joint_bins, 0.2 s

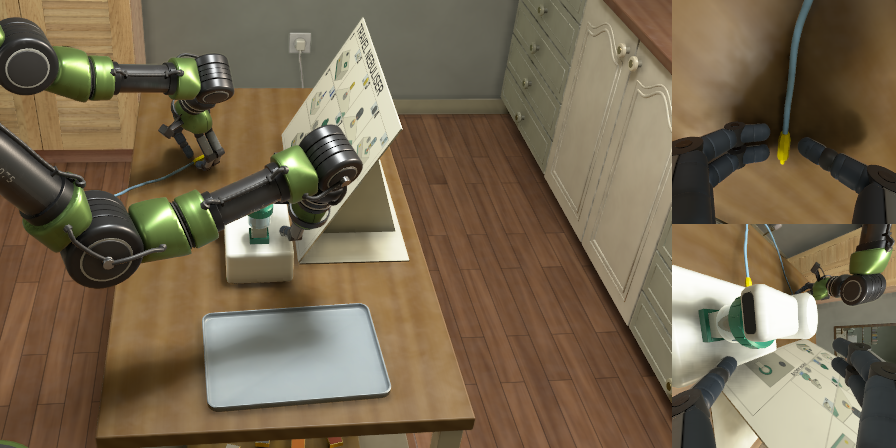R joints 11 27 78 22 -106 -76, 651 -166 143, 23 84 -48, 23 44 87, 104, tips 0 -61 146, 12 60 147, -12 60 147. L joints -10 42 37 -39 -92 -65, 684 193 5, 7 2 -100, -19 98 1, 26, tips 0 22 129, 12 -22 130, -12 -21 130. Torso joints 642. Base. Camera -55 -1148 980, 52 62 -59, 79 -61 6

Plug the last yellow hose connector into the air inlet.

128 128 128 128 128 128 211 128 128 128 128 128 128 128 128 128 128 130 122 128 131 130 39 128 127 128 128 129 128 128 129 128 128 128 128 128
